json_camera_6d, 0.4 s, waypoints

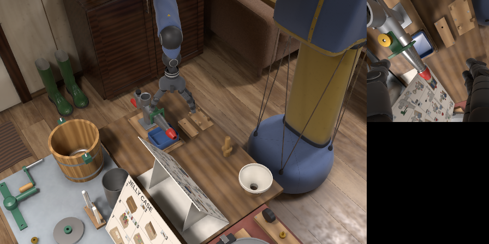R -46 -65 1895, 0 73 69, 100 0 0, 152, tips 0 -92 177, 15 91 178, -15 91 178. Base. Camera 1621, -3 -65 -76
{"arm": {"position": [-0.046, -0.065, 1.895], "rotation": [-0.002, -0.688, 0.726, 1.000, -0.003, 0.000], "gripper": 0.152, "thumb": [0.000, -0.092, 0.177], "index": [0.015, 0.091, 0.178], "middle": [-0.015, 0.091, 0.178]}, "base": [0.000, 0.000, 0.000]}

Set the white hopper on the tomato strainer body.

{"arm": {"position": [0.073, 0.014, 1.848], "rotation": [0.097, -0.609, 0.787, 0.995, 0.074, -0.065], "gripper": 0.152, "thumb": [0.000, -0.093, 0.177], "index": [0.015, 0.091, 0.178], "middle": [-0.015, 0.090, 0.178]}, "base": [0.000, 0.000, 0.000]}
